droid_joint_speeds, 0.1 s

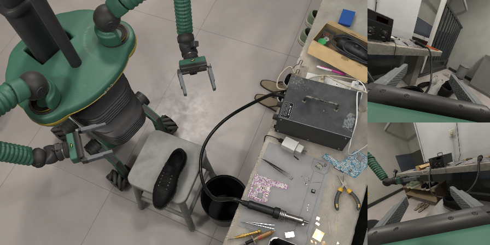R joints 88 61 31 142 56 52 3, 341 -157 657, 54 84 -10, 84 -54 -3, 110. L joints 65 62 21 125 89 67 0, 484 240 635, 78 -62 -7, -61 -79 10, 110. Torso joints 332. Base. Camera 1062 -347 1949, -36 29 -89, 77 64 -10

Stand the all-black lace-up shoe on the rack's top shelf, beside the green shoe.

[-0.01, 0.01, 0.00, -0.01, 0.00, 0.00, 0.01, 0.00, -0.01, 0.00, 0.00, -0.01, 0.01, -0.01, 0.00, 0.00, 0.000, -0.021, 0.293, -0.39]
